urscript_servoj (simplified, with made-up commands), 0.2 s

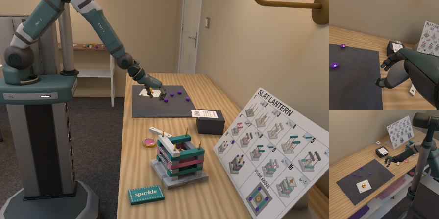R joints -87 32 115 -12 35, 54 588 107, -33 23 -92, 50 87 4, 35, tips 16 21 124, 21 72 125, 4 72 125. Torso joints 615. Base. Camera 1231 393 545, -90 18 -39, 18 98 5
servoj([-1.5232, 0.5613, 2.0094, -0.2122, 0.6050])
rq_move(161)
set_thumb([0.016, 0.021, 0.124])
set_index([0.021, 0.072, 0.125])
set_middle([0.004, 0.072, 0.125])
set_torso([0.615])
set_base([0.000, 0.000, 0.0000])

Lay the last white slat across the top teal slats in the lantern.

set_thumb([0.015, 0.022, 0.124])
set_middle([0.004, 0.072, 0.126])
set_base([0.037, -0.002, -0.0940])
